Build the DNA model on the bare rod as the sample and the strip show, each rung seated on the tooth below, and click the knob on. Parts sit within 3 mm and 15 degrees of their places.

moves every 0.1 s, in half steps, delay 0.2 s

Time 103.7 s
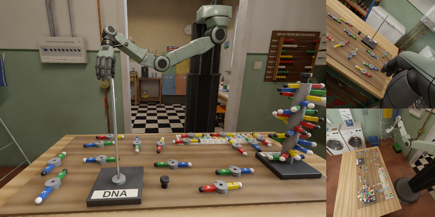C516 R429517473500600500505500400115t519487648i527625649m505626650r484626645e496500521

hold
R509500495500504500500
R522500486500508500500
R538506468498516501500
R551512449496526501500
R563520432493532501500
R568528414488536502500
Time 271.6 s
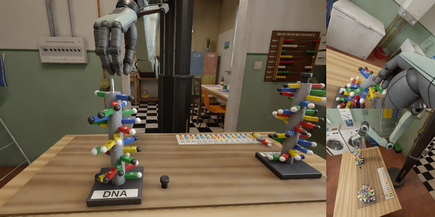C516 R475503363498600494472494404030t519531648i530580650m508581650r487548578e482506459

R603534557502456499500
R603542554502458499500
R602548550502460499500
R602550547502460499500
R604552546502460499500
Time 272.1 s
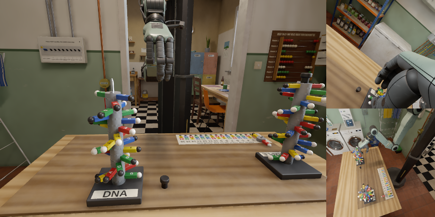C516 R502510380500600494513494401030t519531648i530580650m508581650r487548580e487513475

R603554544500460497500
R603556542500460497500
R603558542502460499500
R604558540502460499500
R603558536500460497500
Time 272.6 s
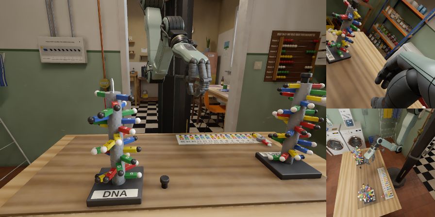C516 R530524392501600495549495413030t519531648i530580650m508581650r487548580e489515488

R605560535502460496500
R605560532500460497500
R604560530500460497500
R606560526500462497500
R607560522500462497500
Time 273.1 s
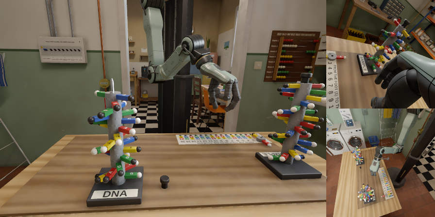C516 R556538401503600497576496435030t519531648i530580650m508581650r487548580e493515489

R608560519500460497500
R604560515500460497500
R598558511500462497500
R591554509500466497500
R582550507500468497500
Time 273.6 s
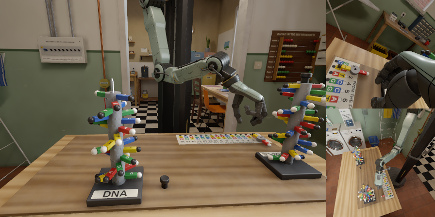C516 R588557408504600499596496471030t519531648i530580650m508581650r487548580e503512480

R569546505499470498500
R557540502499476498500
R539534503500482497500
R523524502500488497500
R508512501499494498500
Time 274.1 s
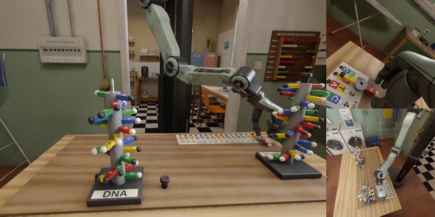C516 R608569410504600500600496498030t519531648i530580650m508581650r487548580e518504467

hold
hold
hold
R500516500t501502501i500497500m500497500
R500532500t501505501i500494500m500495500
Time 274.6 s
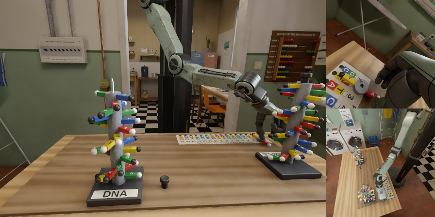C516 R612573410505600500600495506030t519531648i530580650m508581650r487548580e522501465

R500530500t500509500i500494500m500495500
R500518500t500506500i500495500m500494500
Rt500505500i500495500m500495500
R498502501t500505499i500498500m500497499
Rt502520493i499490497m499491496r500501497
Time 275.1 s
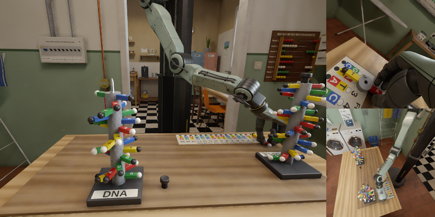C516 R612579410505600500600495506017t519538649i530574650m508575650r487548580e523500463

Rt503526491i498488496m499488495r500500496
Ri498487495
Rt503525490i498486495m500487494r500500497
R500498500t502522492i498488496m500489495r500500497
R500482500t502519493i498490496m499491495r500500497
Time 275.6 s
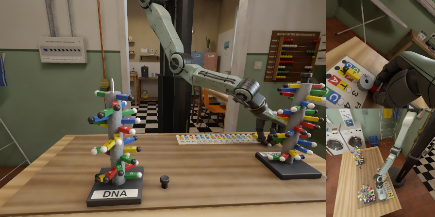C516 R612579410505600500600495506008t519543648i530571650m508571649r487548576e523500463

R497464500500502500500t502517494i498491497m499492496r500501497
R482454500500508500500t502514495i499493497m499494497r500501497
R465448498501512502500t501513496i499493498r500501497
R452444499500516500500r500501497
R438444497500520500500t501515495i499492497m500493497
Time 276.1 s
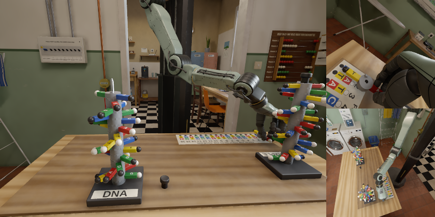C516 R612574410505600500600495504008t519543648i530571650m508571649r487549572e520503466

R425446495501520502500r500501498
R413442490501524502500t501514495i499492497r500502498
R401438484503528500500i499493498
R391436479501530502500
R389436473501530502500t502517494i498492497m499492497
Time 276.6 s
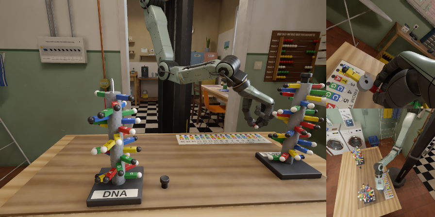C516 R592557408505600499599494484009t519543648i531570649m508571649r487551568e506511476

R389438468501530502500i498491497
R390440462501530502500
R390440459500530503500
R392440455500530503500
R392442452501530502500
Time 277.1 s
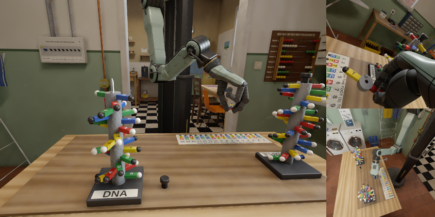C516 R565541401506600498591494459008t519543648i530570650m508571649r487552567e495514483

R392442452501530502500
R391442451500528503500
R391444448500528503500t501516495
R392446447501530502500
R391448445501530502500
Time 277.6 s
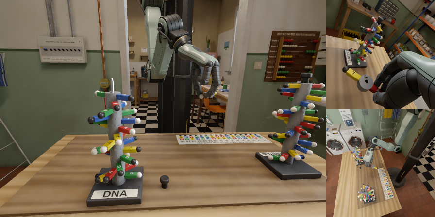C516 R532523388505600496574494433008t519543648i530570650m508571649r487552567e489513478

R390450444501532502500
R389452442500532503500t502515495i499492497m500493497
R390456441500532503500i499493497
R392460437501532502500t501514496i499493498
R391468432500532503500
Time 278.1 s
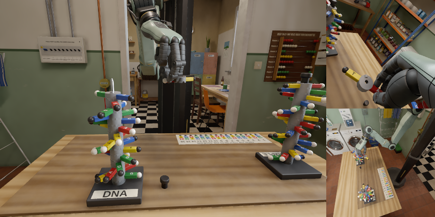C516 R502509373504600495551494414009t519542648i530570650m508570649r487552567e483509464

R391474430500534503500t501515495
R397482433498532501500
R409488438498530501500t501512496i499494498m499494498
R428496451498526501500t501511497m499495498
R453504466498520501500t501510497
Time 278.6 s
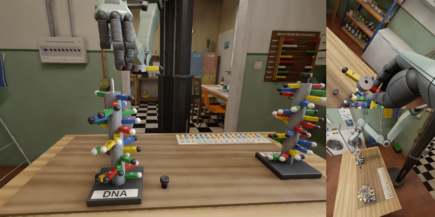C516 R472500354502600495523495403009t519542648i530570650m508571649r487552567e473500449

R476508481498512501500i499495498m500495498
R492504494500506503500t501509497
Rm500496498
R500500500498500501500t501510497
R500500500t501513496i499494498m500494497
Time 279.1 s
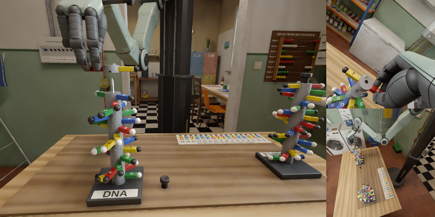C516 R460501346501600495507495400009t519542648i530570650m508571649r487552567e469497445

R500504500t502516495i499492497m500493497
R500512497t502517495m500492497
R500520497i499491497
R500522500m499492497
R500522500t501515495i499492498
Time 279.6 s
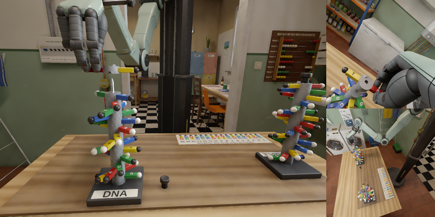C516 R460502346500600495507495400009t519542648i530570649m508571649r487552567e470497446

R500522500t501513496i499493498m499493497
R500522500t501511497i499494498m500494498
R500522500t501510497i499495498m500496498
R500522500t501508497i499496498
R500520500t501507498i500497499m499497499
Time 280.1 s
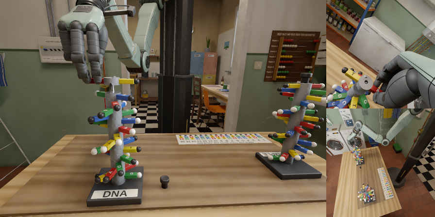C516 R460508346500600495507495400009t519542648i531570650m508571649r487552567e470499449

R498514501
R498506501t501511497i499494498m500495498r500499501
Rt501515495i498492497m500492496
Rt501514496m500493497
Ri499493498
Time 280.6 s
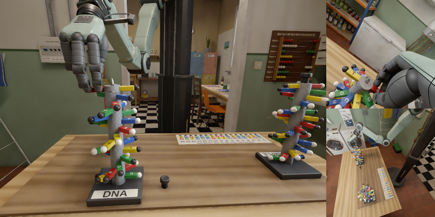C516 R460513346500600495507495400010t519542648i531570650m508571650r487552567e471500450

Rm499493497
Rt501507498i500497499m500497499
R500498500t500499500i499500500m500500499
Ri500501500m500501500
Rt500499500
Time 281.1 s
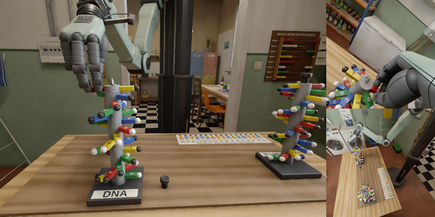C516 R460513346500600495507495400009t519542648i531570650m508571649r487551568e471500450

Ri500501500m500501500
R500498500t500499500i500502500m500502500
R500488500t500494500i500506500m500505500r500500501
R501474502t500490500i500509500m500508500r500498506
R516462497t500488500i500511500m500511500r500499506
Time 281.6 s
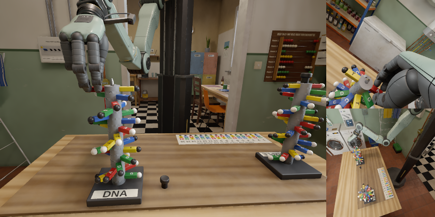C516 R460512346500600495507495400013t519540648i530572650m508573649r487551568e471500450

R540454492500502500500t501491500i500509500m500509500r500499507
R572460486500502503500r500499506
R601478480r500499505
R615504482501500504500t500499500
R615528484501502504500
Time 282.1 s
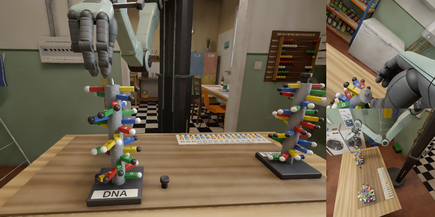C516 R469503344500600494506494400039t519527649i531585650m508585649r487549576e474498446

R603554489500502503500r500500501
R583578496498502504500
R562598503
R543610508500500503500
R529618512498500504500
